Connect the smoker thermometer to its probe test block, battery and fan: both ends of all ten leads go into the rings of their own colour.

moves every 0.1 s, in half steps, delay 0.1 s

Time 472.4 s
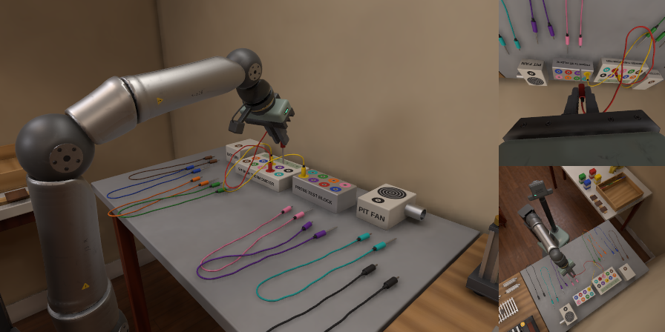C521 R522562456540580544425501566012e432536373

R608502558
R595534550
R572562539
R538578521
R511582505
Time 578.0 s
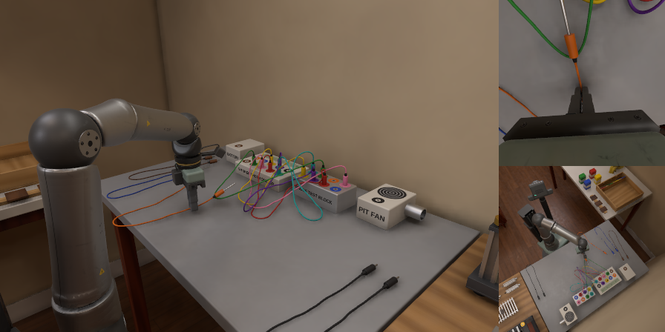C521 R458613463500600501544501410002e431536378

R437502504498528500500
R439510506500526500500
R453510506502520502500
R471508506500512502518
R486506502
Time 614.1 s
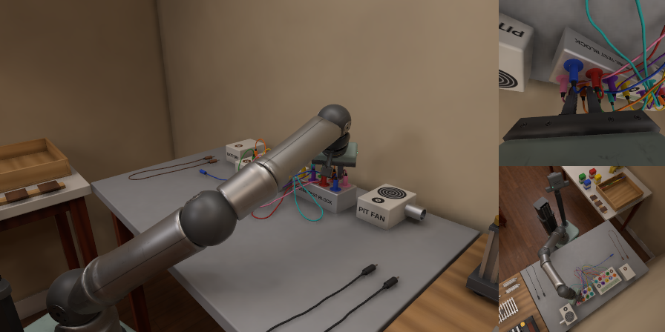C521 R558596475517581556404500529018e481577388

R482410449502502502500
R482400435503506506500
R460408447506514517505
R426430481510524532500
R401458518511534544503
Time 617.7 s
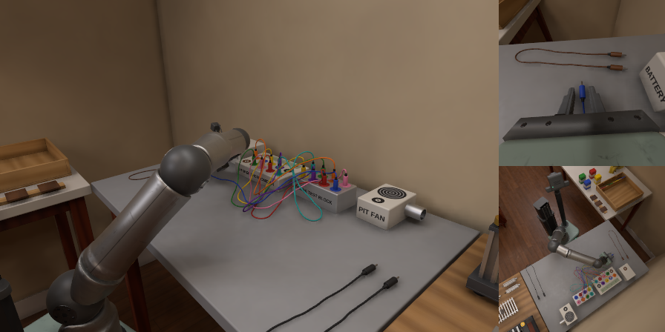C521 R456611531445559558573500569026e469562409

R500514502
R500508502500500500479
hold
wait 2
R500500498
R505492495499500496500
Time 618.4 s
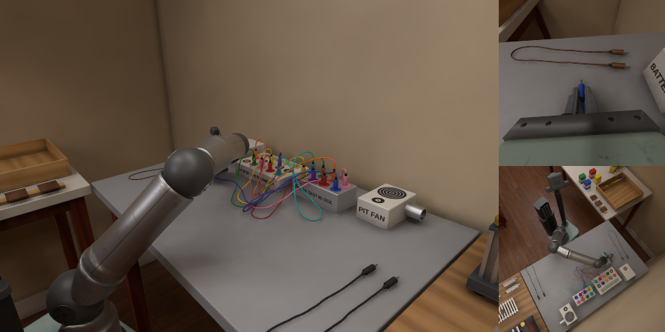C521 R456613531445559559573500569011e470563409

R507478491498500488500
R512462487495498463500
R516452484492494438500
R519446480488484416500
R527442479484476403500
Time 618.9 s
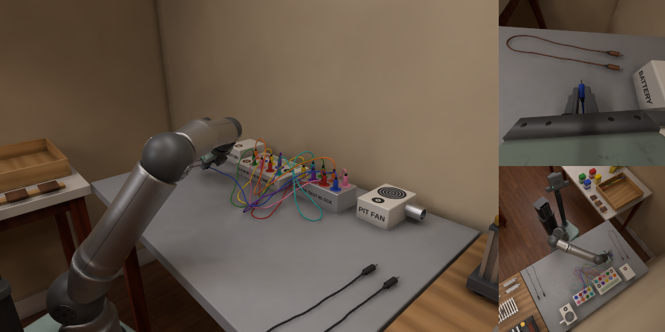C521 R459606528461573556569484570011e458553409

R531444480482466401500
R535448480482456405500
R539450481481448411500
R539450479480440415500e435480490
R545452479480432421500e440482480
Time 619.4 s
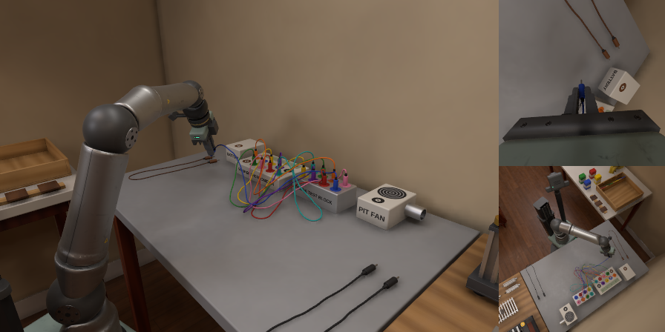C521 R467591523521589540509458590011e432541412

R553452482481426427500e449484473
R566456490484420436500
R578460502489414444500
R597468518499422460500
R611474530507434475500
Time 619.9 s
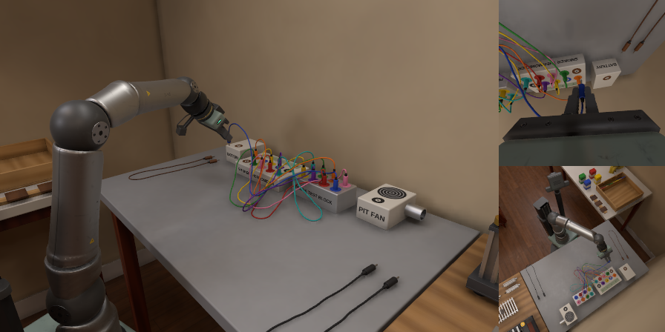C521 R483579520543573553428492569011e425538404

R617488545510458485500
R618506553509484493500
R591538550498498500500
R558564533487502504500
R526568517483502506500
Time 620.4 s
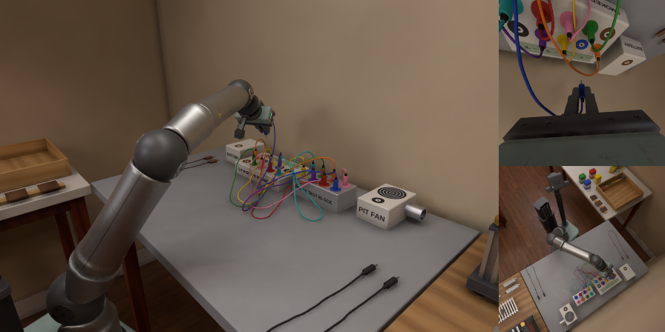C521 R513579530531566568409500542011e460554408

R507562507481500508500
R496550501483500508500
R490538497487500506500
R479520489489500505500
R470508484489500505500
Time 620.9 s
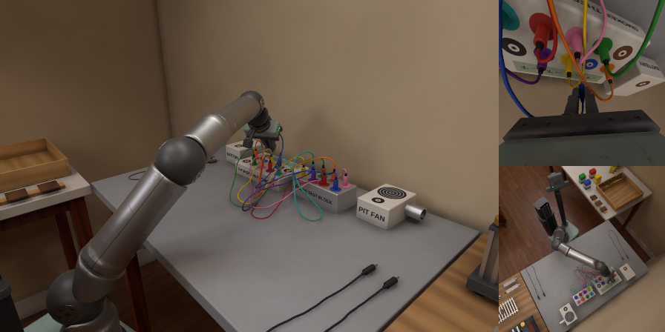C521 R516594533527577558409500542011e465560416

R466500482492500503500
R474498485
R485498492
R494500497
hold
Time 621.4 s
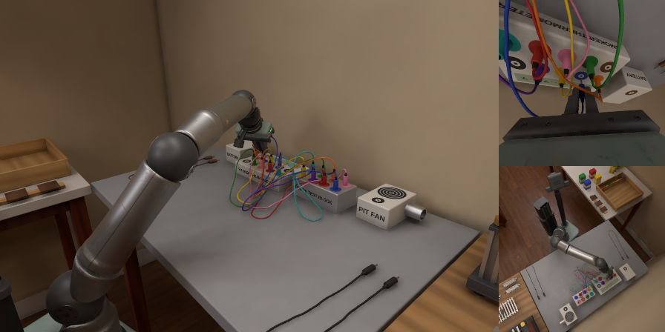C521 R509595529525581553409501542011e462557414

hold
hold
hold
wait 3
R500504498
R500510498
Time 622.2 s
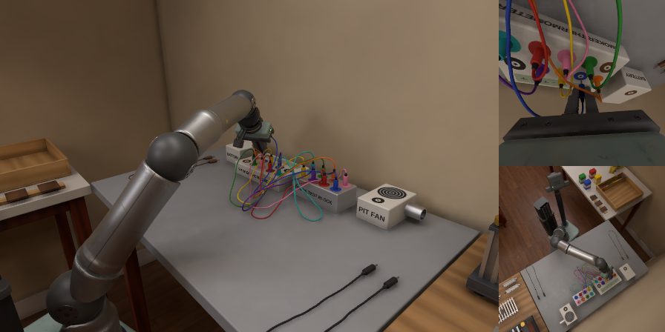C521 R509595529525581553409500542011e462557414

R500512498
R500514500
R500516500
R500520500
R500524500498500502500
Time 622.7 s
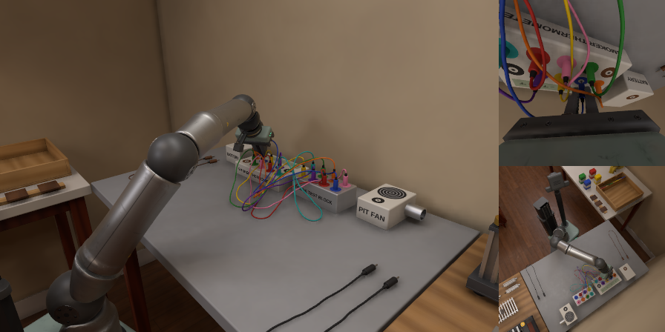C521 R509598529525581554409500542011e462557413

R502528500
R502528502496500501500
R502526502496500501500
hold
hold
R500514500498500502500
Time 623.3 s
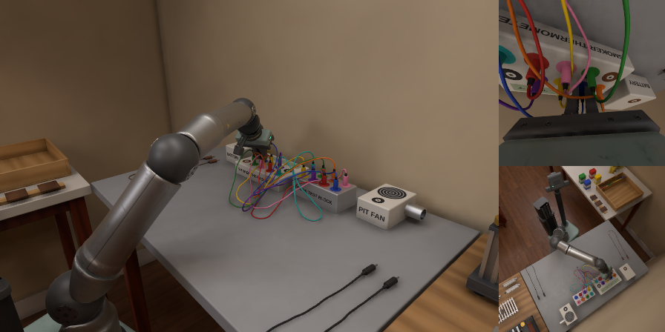C521 R509601529525581553409500542011e463557413

R500504500
R500502500
R500502500500500500500
hold
hold
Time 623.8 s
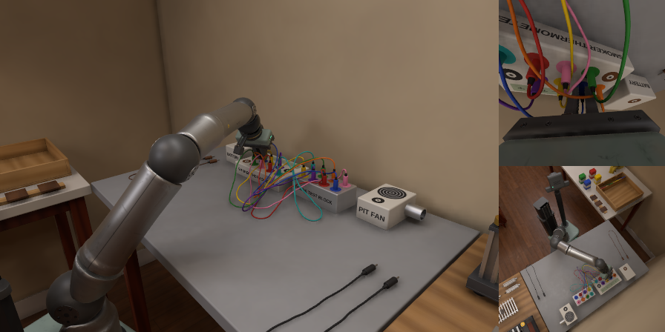C521 R509601529525581553409500542011e463557413

R500502500500500500510
R500502500500500500507
hold
hold
R500498498
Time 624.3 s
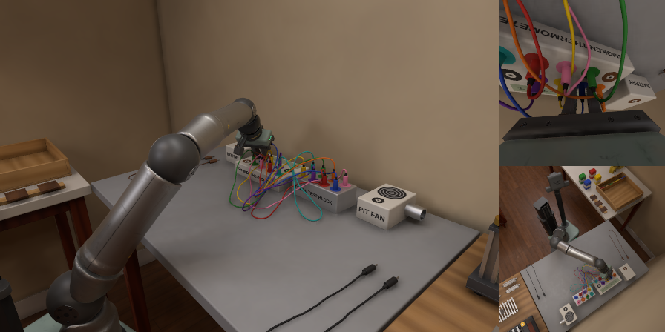C521 R509601529525581553409500542018e463557413

R497490494
R493476489
R489454476
R484430464
R478412449499496496500e460468465
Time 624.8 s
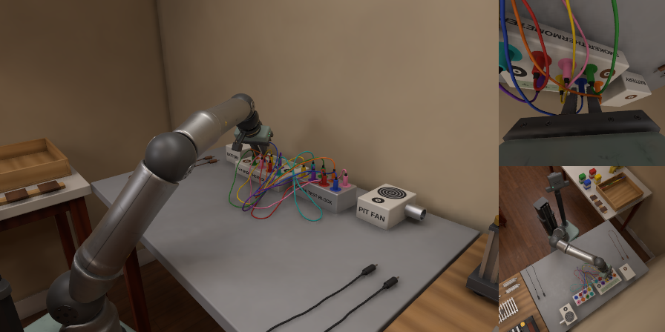C521 R508595526525581553409500543018e461555411

R471406444495488489504e450464462
R451414454487468472500
R433432475478446453505
R420460510471434442500
R416484542467432439500
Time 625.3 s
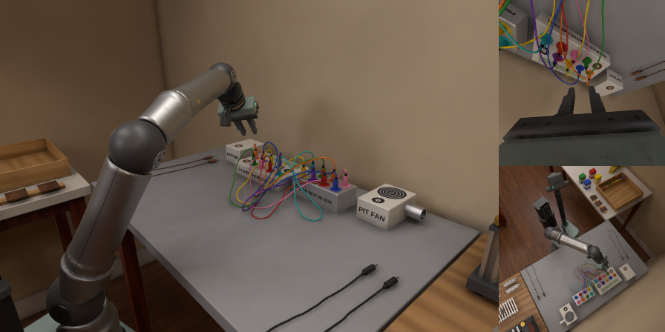C521 R496573514530580552405523519026e448546402

R418500556465432439500
R424504559463432439500
R430508560459432440500
R430510560455434442500
R430512560453436444500
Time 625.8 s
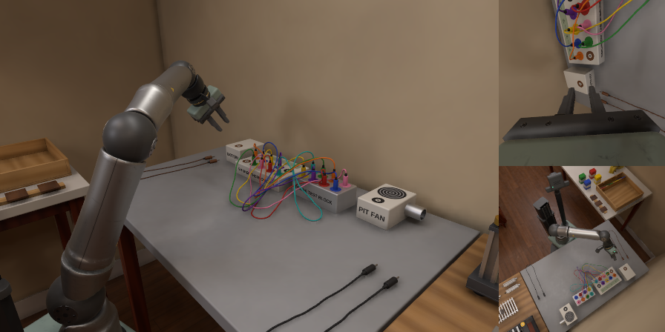C521 R475572528543577548443564449026e443545412

R432518562450436445500
R434530564446436447500
R436546563444438449500
R451570552445442453500
R473586537451450460500
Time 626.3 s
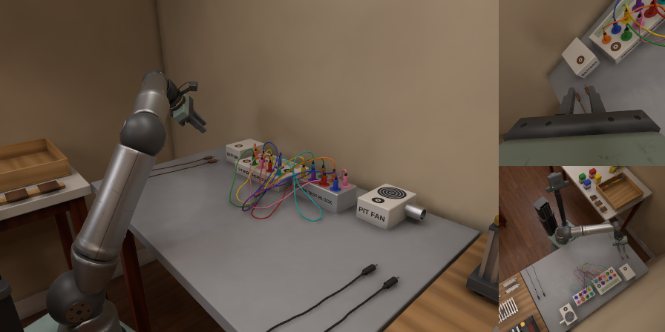C521 R457579546554574540518536408026e442551435

R491588523463462471500
R501576510476476483500
R506554503489490493500
R504536502
R502516500
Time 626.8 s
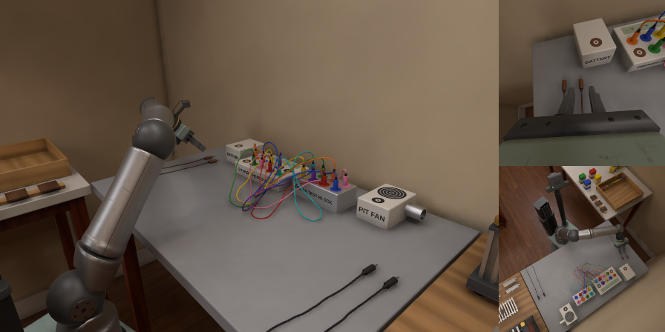C521 R454599551561572535550500413026e444557444

hold
hold
R503504504502500498500
R509512507503500494500
R519522512508500485500
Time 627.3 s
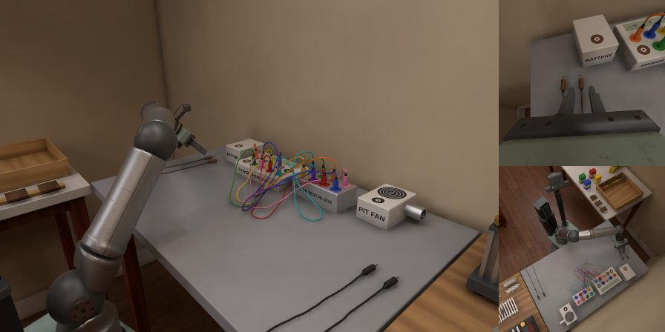C521 R455602552561570536550500413026e445558445

R526528519513502479500e514518514
R526536519510502483500e526528519
R524540517505500491500e526528519
R515530512e517520512
R507524505502500498495
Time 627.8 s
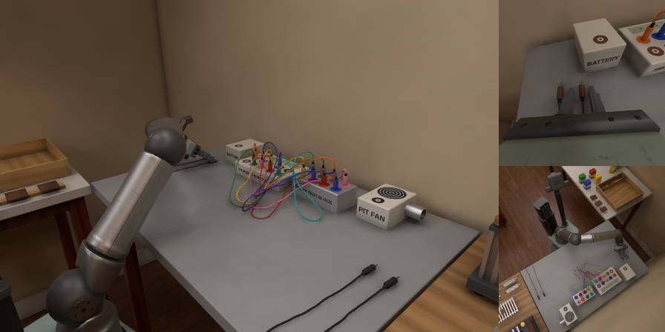C521 R461611557570559540549500413026e449563448

R502514500
R502508500500500500479
hold
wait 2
R498500500
R496492500500500504500
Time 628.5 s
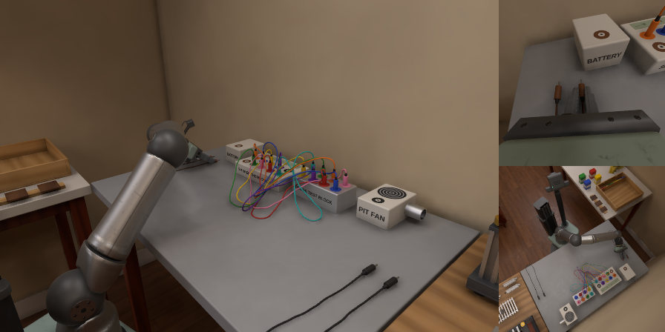C521 R461613557571558540549500413011e450564449

R491480495501500510500
R487464490506502529500
R482452486512506550500
R479446477517512573500
R472446466519518587500
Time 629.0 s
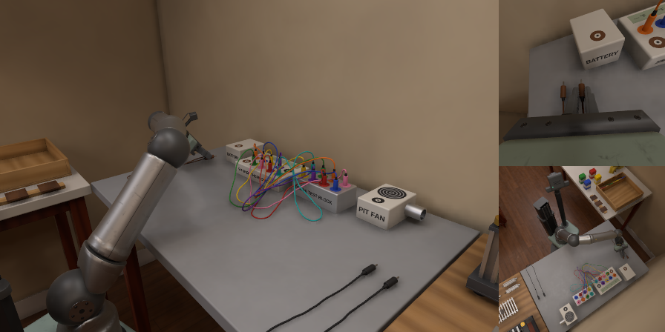C521 R459606555557570542546515412011e452563444

R473454454521528591500
R474464446519538591500
R475472440513548588500e557520433
R477478439510554584500
R480480435506562579500
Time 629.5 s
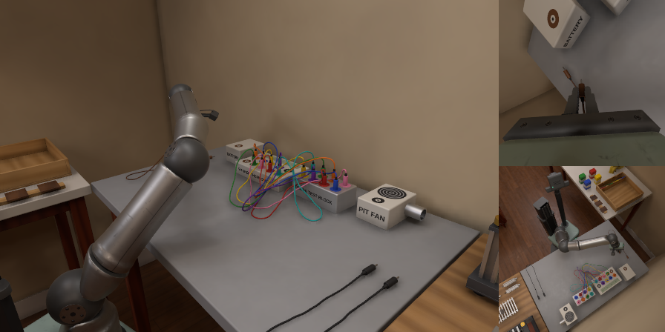C521 R451595542503587549489549414011e467565427

R486476434503570573500
R500466437500576564500
R519458446495582556500
R545454463494588548500e449450443
R566452484494590535500e435446472
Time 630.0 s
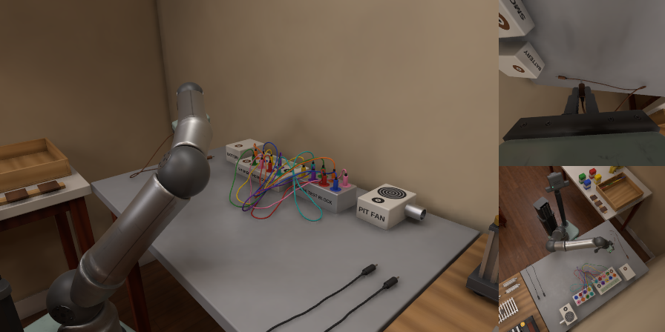C521 R450586526486580559415520452011e467560404

R591456501495588524500e429448503
R607466511496578514500e440460527
R621478519498548504500e489496543
R622492525500516500500e534528549
R612526526e551540541
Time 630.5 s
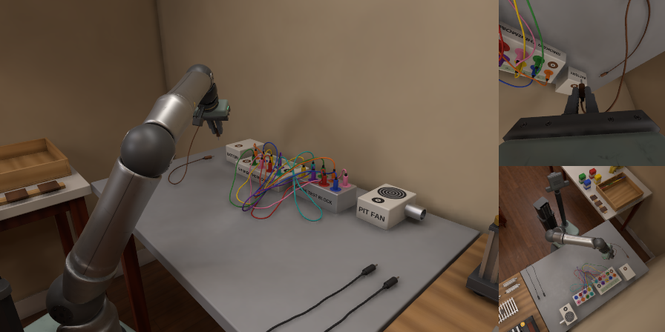C521 R475575526511581558402500520011e454550405

R590554519500500498500e549540524
R551574512
R518580504
R498562500
R498538498
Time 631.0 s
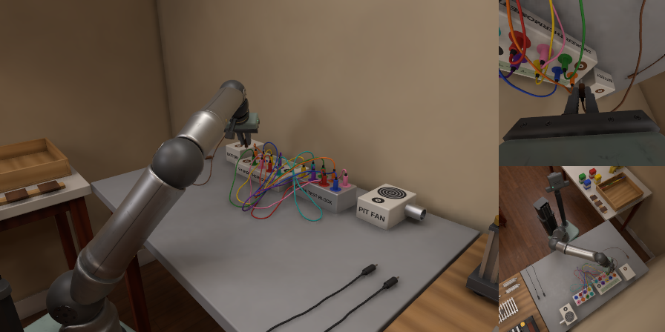C521 R495590530512581557402500521011e465559410

R498518498
hold
R500500500
hold
hold
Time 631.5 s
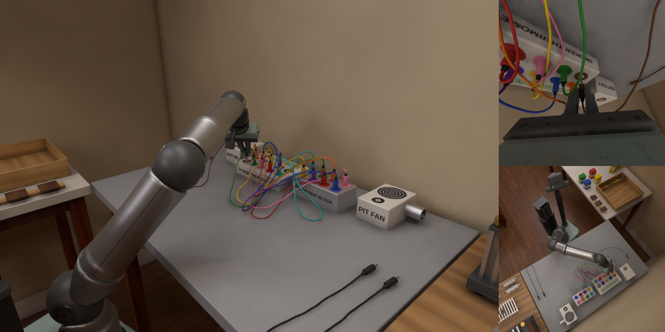C521 R495595530512581557402500521011e466560409

R500504500
R500506500
R500510500
R500512500
R500516500
R500518500
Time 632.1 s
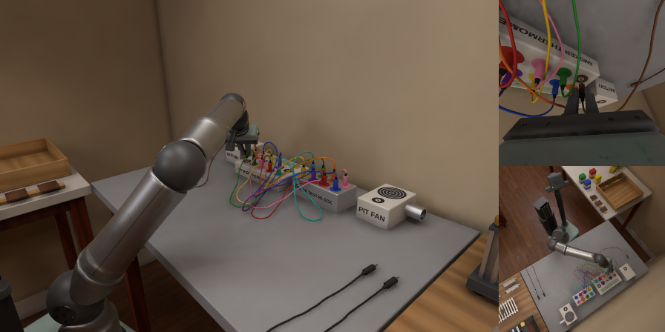C521 R495597530512581557402501521011e466560409

R500524500498500502500
R500528502
R502528502496500501500
R502524502
hold
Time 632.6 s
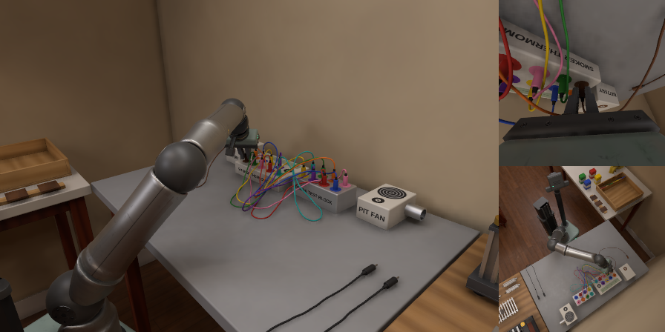C521 R495600530513581558402501521011e467560408

R502522502
R500512502
R500502500498500502500
R500500500
hold
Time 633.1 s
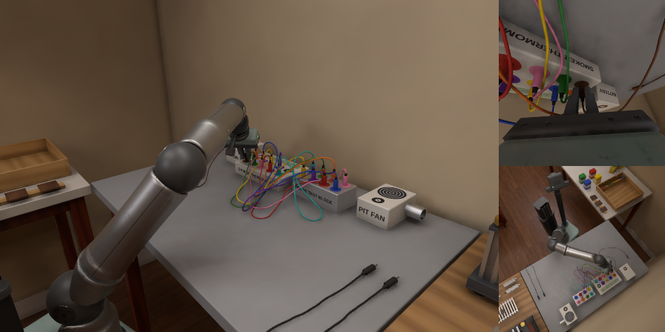C521 R495600530513581557402500521011e467560408

hold
R500500500500500500510
R500500500500500500507
hold
hold
R500496498
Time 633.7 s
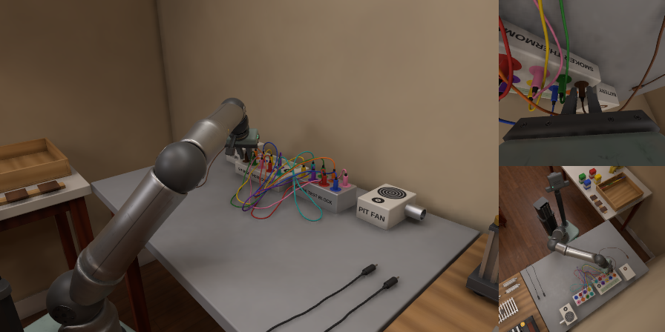C521 R495600530513581557402500521018e467560408

R499486494
R496470483
R494450471
R492432455500500500503
R487422442
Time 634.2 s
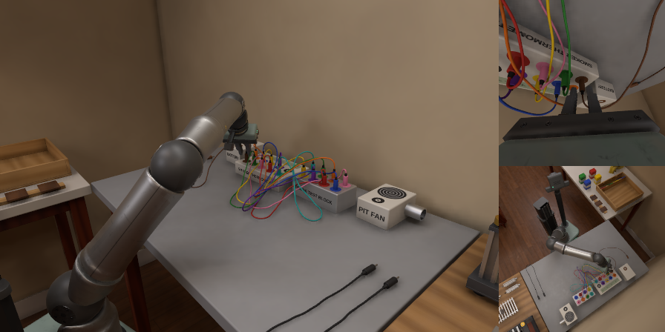C521 R494594526513581557402500521018e465558405

R487420440500500500504
R490428450
R494444465
R497464479
R497480492
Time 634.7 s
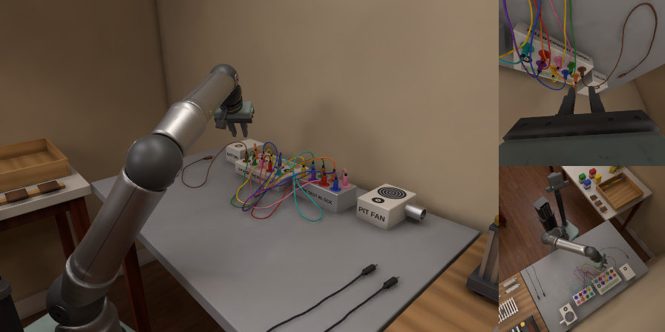C521 R491574512513581557402500521025e458552396

hold
hold
hold
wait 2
B502509500
B506524500
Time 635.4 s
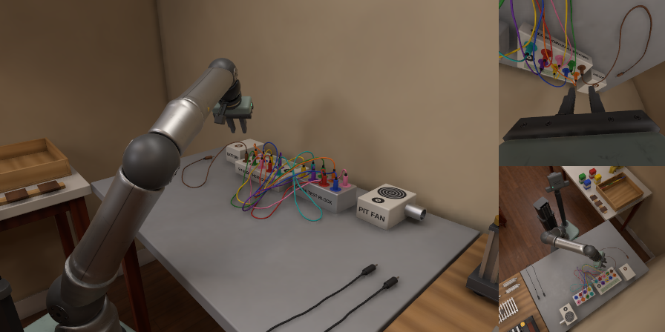C521 R491571511513581557402500521025e457552396

B511536500
B511538500
B508530500
B504515500
hold
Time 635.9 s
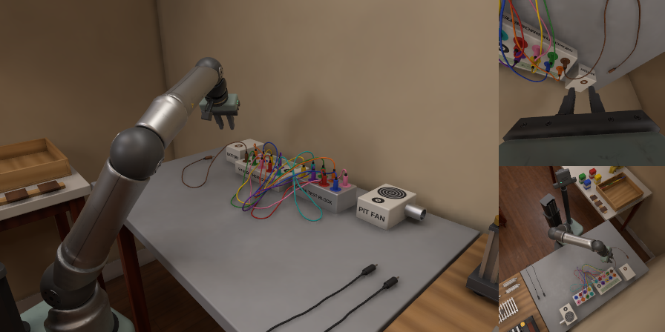C521 R479571524513581557402501521025e446552408

hold
hold
hold
hold
R493500507499496496500
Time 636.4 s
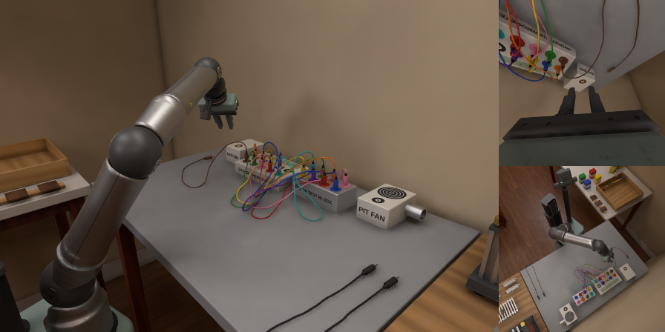C521 R479571524513581557402500521025e446552409

R484502514498488488500
R472504527497476475500
R463504536494466465500
R452504546488452450500
R445504554484442437500
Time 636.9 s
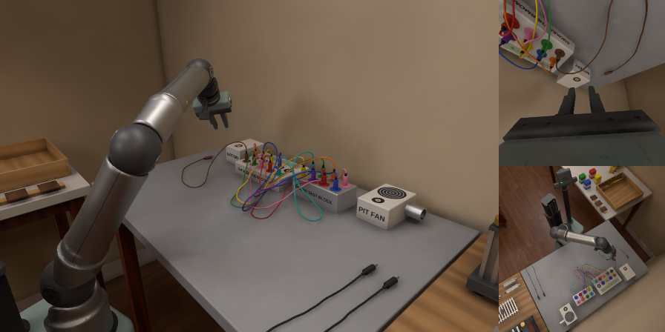C521 R474572530517580557402518504025e444551412

R445506556478436433500
R449506552474436432500
R451508550470436434500
R449508550466436433500
R454512549462438435500
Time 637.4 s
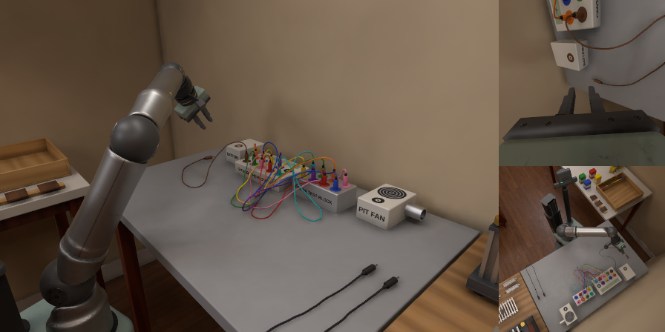C521 R460574544533577554444562445025e441550425

R454516549460440436500
R458530547455440438500
R462544544451440439500
R477562535448444445500
R491576525450448449500
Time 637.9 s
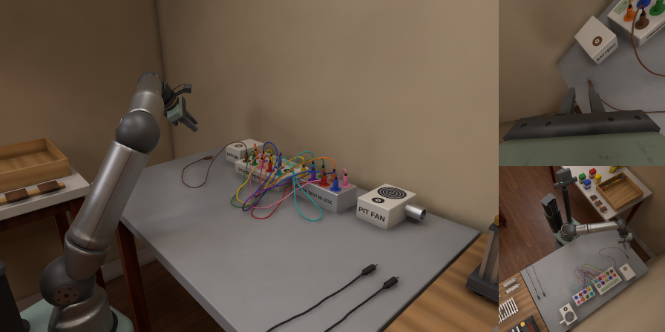C521 R448581557549574546523541411025e436552442

R500578514460460463500
R503570508473476476500
R505552505487488488500
R504534502
R502516500
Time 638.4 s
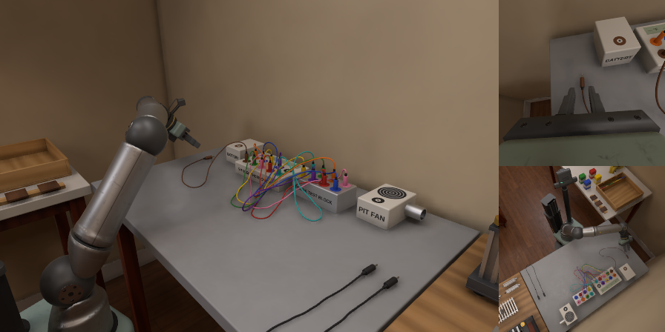C521 R447599562558571540557500418025e438557451

hold
hold
hold
R506504503502502498500
R511510507505502495500
R520518515510504487500
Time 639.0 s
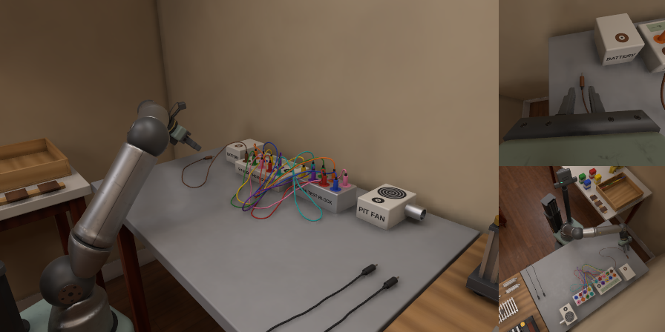C521 R448602562558571540556500417025e438557451

R528528520512508481500
R530536522510506483500
R526540519505504489500
R517532512
R507524505502500498496
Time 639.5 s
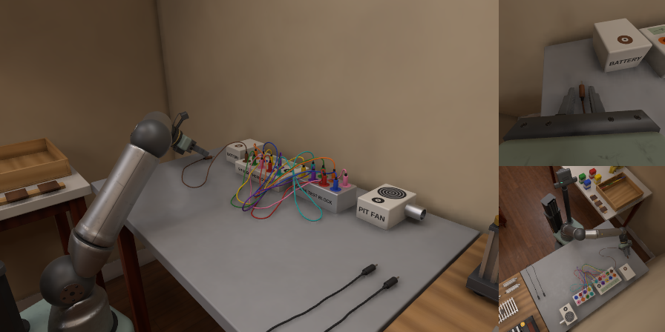C521 R455610567569559542552500415025e439560456

R502512500
R500508500500500500479
hold
hold
hold
R500500500500500502500
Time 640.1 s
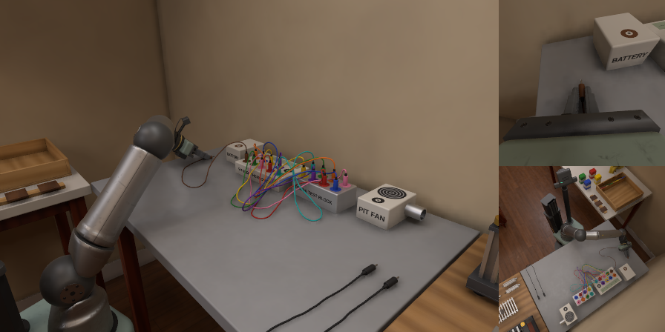C521 R456613567569558543552500415012e440561457

R496494498501500504500
R493484495504500513500
R489472493511502538500
R487466490518506563500
R489466489522514581500
